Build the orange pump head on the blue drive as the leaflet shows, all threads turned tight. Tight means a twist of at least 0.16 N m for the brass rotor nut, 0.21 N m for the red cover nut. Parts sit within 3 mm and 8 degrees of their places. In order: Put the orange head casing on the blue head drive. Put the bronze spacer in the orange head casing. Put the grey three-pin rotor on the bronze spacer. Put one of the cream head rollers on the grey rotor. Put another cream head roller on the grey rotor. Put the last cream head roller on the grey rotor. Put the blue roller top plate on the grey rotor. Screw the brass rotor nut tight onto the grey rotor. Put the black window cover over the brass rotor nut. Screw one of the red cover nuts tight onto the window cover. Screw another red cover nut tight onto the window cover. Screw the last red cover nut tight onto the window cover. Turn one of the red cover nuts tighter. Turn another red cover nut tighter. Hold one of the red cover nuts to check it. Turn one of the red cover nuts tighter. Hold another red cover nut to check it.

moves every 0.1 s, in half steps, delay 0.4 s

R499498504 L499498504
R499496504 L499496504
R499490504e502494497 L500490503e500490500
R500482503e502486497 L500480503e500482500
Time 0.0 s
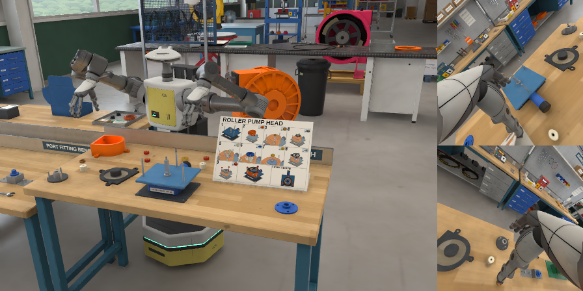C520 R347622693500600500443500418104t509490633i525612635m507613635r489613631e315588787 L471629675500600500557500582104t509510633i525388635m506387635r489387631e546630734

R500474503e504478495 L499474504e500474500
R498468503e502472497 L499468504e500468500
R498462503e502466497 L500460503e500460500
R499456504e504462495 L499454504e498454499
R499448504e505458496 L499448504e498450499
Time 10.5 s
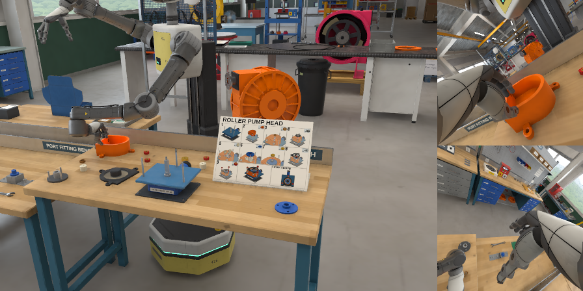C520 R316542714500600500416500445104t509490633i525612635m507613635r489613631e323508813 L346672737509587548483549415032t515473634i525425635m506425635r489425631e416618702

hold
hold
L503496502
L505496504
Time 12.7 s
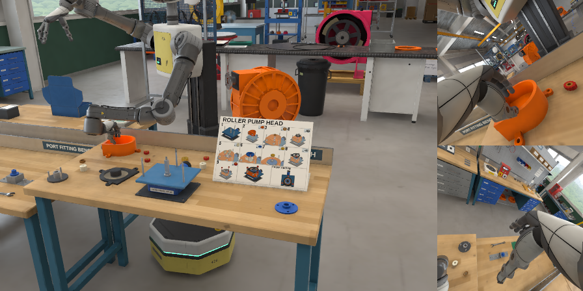C520 R316542714500600500416500445104t509490633i525612635m507613635r489613631e323508813 L362672737508587548485548414032t515473634i525425635m506425635r489425631e436624696

hold
hold
hold
L499498504
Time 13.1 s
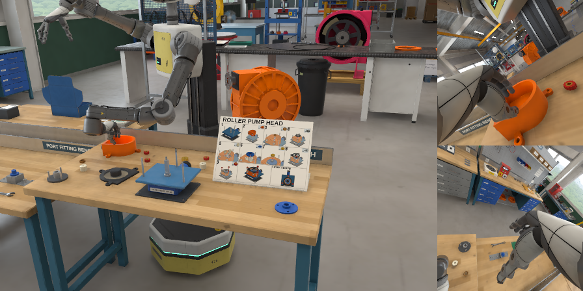C520 R317542714500600500416500445104t509490633i525612635m507613635r489613631e323508813 L362672737508587548485548414032t515473634i525425635m506425635r489425631e435624696

hold
L500498503
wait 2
L500514500
L500530497
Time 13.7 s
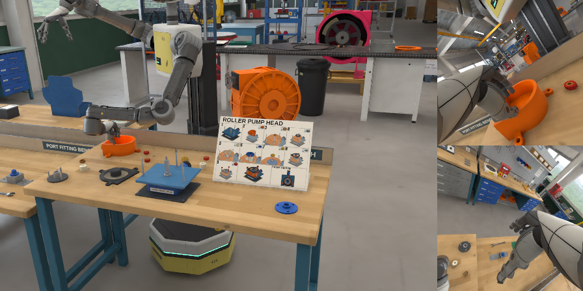C520 R316542714500600500416500445104t509490633i525612635m507613635r489613631e323508813 L362672737508588548485548414032t515473634i525425635m506425635r489425631e435624696

L500538497
L501542498500498500500
L502542501
L502540504
L500532503
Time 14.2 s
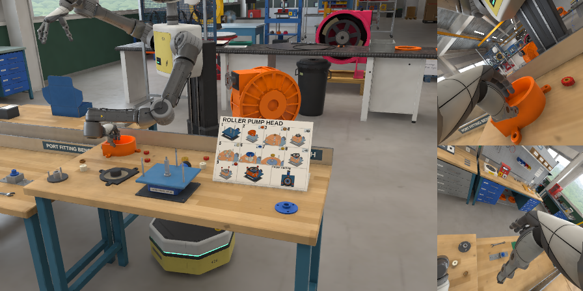C520 R316542714500600500416500445104t509490633i525612635m507613635r489613631e323508813 L362676737508587548485549414032t515473634i525425635m506425635r489425631e434625697

L502522501
L500510503
hold
hold
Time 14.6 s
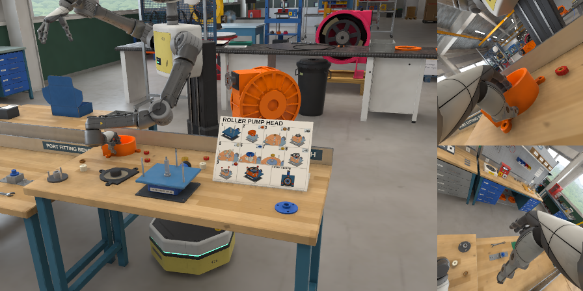C520 R316542714500600500416500445104t509490633i525612635m507613635r489613631e323508813 L362686736508587548485549414032t515473634i525425635m506425635r489425631e432626701

Lt500499500m500501500r500502500
L503498502t501496500i500504500m500505500r500505500
Lr500505500
Li500504500m500505500r500505500
Lt500497500i500504500m500505500r500505500
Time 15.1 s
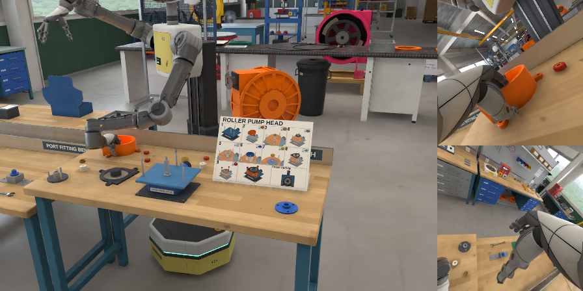C520 R316542714500600500416500445104t509490633i525612635m507613635r489613631e323508813 L362688736508587548485549414032t515473634i525425635m506425635r489425631e431627702

Li500504500m500505500r500505500
Lt500497500i500504500m500505500r500505500
Lt500497500i500504500m500505500r500505500
Lt500497500i500499500m500505500r500505500
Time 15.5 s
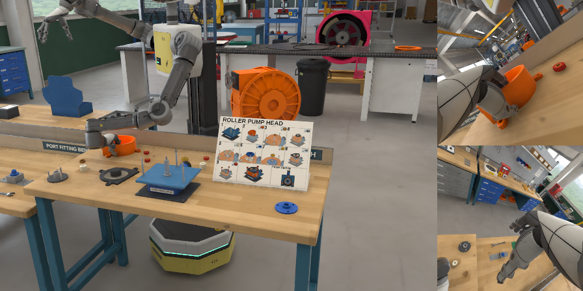C520 R316542714500600500416500445104t509490633i525612635m507613635r489613631e323508813 L362688736508587548485549414023t515469634i525429635m506430635r489430631e431627702

Lt500501500m500505500r500501500
Lm500505500
Lt500495499i500503499m500501499r500502499
Lt502481494i499510497m500505497r500504499
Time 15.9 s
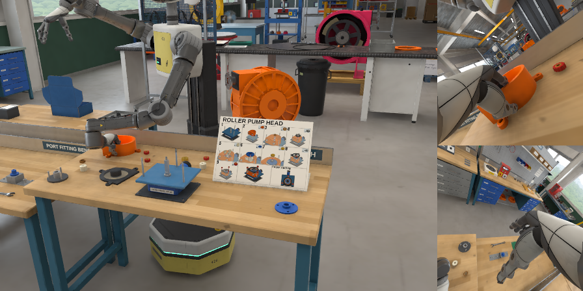C520 R316542714500600500416500445104t509490633i525612635m507613635r489613631e323508813 L362688737508587548485549414015t516466634i525433635m506436635r489437632e431627702

Lt503469488i498516494m500508495r500505498
Lt503468486i498515494m499511494r500507497
Lt503469486i498514495
Lt503469486
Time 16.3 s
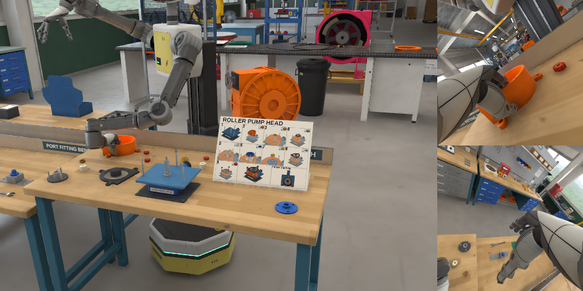C520 R316542714500600500416500445104t509490633i525612635m507613635r489613631e323508813 L362688737508587548485549414014t516466634i525433635m506440636r489437632e431627702

Lt503470486
Lt503470487
Lt503470487
Lt502470487
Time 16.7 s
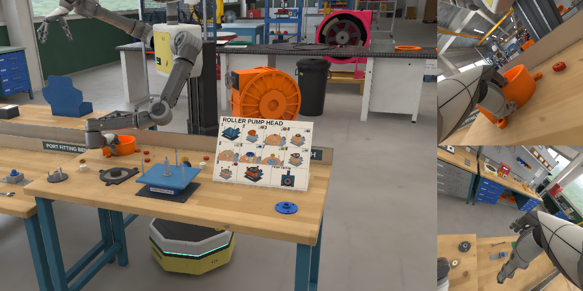C520 R316542714500600500416500445104t509490633i525612635m507613635r489613631e323508813 L362688736508588547485548414008t517462633i524437633m506440635r489438632e431627702

L502494501t502470487
L502480501t502470487
L499462502t502470487
L499444502t502469486m500510495e502484481
L503436502t502468485e504482478
L502434501t502467485i499513495m500509495e500486483
L500446500t502467485e494492491
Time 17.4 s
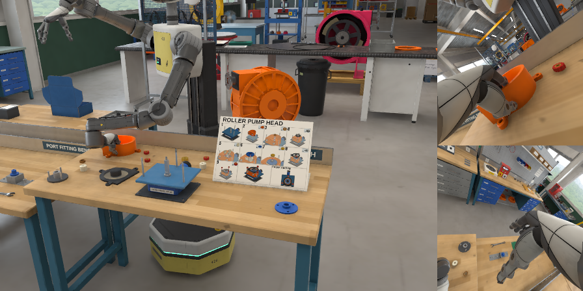C520 R316542714500600500416500445104t509490633i525612635m507613635r489613631e323508813 L362687736508588547485548413008t516463633i524437634m506440635r489438631e432627702

L502468501t502467485r500507497e489494494
Lt502467486i498512496e488496499
Lt502467485
Lt502467485
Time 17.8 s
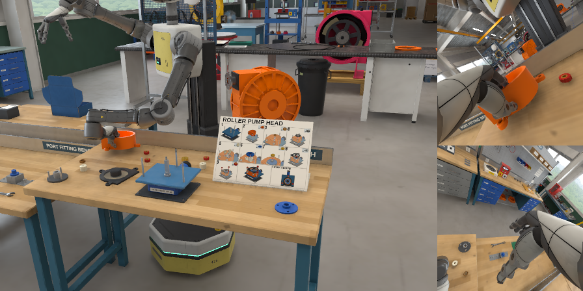C520 R316542714500600500416500445104t509490633i525612635m507613635r489613631e323508813 L362676736508589545485546412009t516464634i524438634m506441635r489438632e435624697

L500490503t502467485
Lt502467485e483476482
Lt502467485e477452461
Lt502467485e472440454
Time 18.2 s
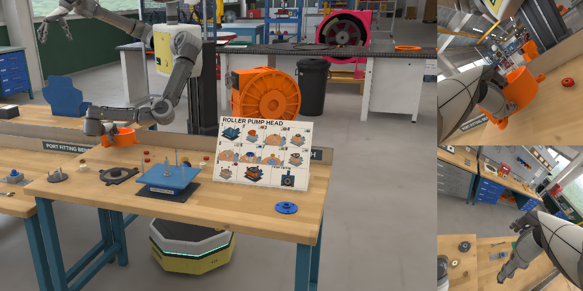C520 R316542714500600500416500445104t509490633i525612635m507613635r489613631e323508813 L362673736508589546485546413009t516465634i524437634m506441635r489438632e435624696

Lt502467485e468440459
Lt502466486m500508496e459422452
Lt501466486e454402441
Lt501466486e430370430
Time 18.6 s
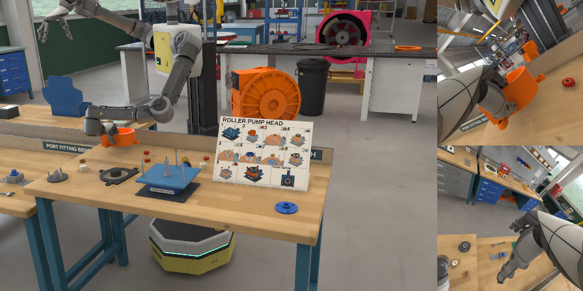C520 R316542714500600500416500445104t509490633i525612635m507613635r489613631e323508813 L362673737508589546485546413009t516465634i524437634m506441635r489438632e434619692

Lt504466485i499514494m499509495r500506498e442406464
Lt504465484m499508495e451438486
Lt504465485e450440487
Lt504465485i498512496e450440487
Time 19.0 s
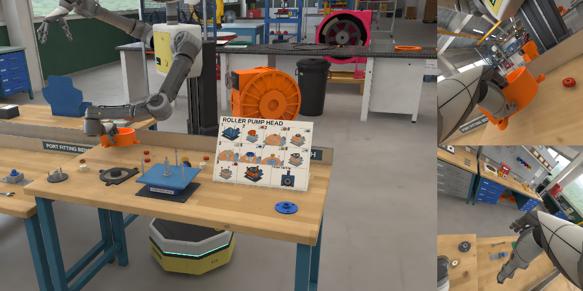C520 R317542714500600500416500445104t509490633i525612635m507613635r489613631e323508813 L362674738508588546484547413010t516465634i524437634m507441635r488438632e430610686

Lt504465485r500508497e450440487
Lt504465484e450440487
Lt504465485i499513495e450440487
Lt504465485e450440487
